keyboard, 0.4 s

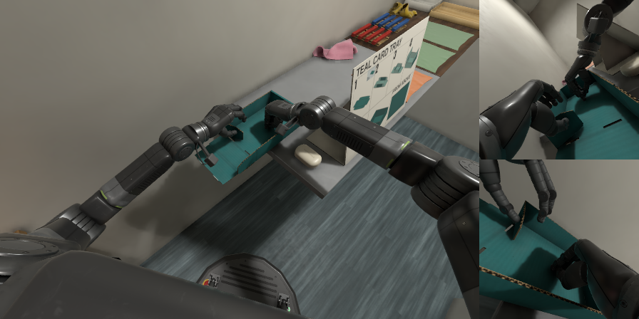R 100 521 502, -14 97 21, -57 -25 78, 0, tips 13 48 118, 25 48 125, 3 51 124, -13 51 122, -27 53 109. L -14 473 456, 47 75 47, -53 67 -53, 36, tips 15 -22 124, 21 -72 125, 4 -73 125, -12 -73 122, -28 -75 109. Base. Head 14 52. Camera 1336, -1 83 56, 100 2 0

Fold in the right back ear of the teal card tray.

L> a33 r9 s29 e1 thumb 0 2 0
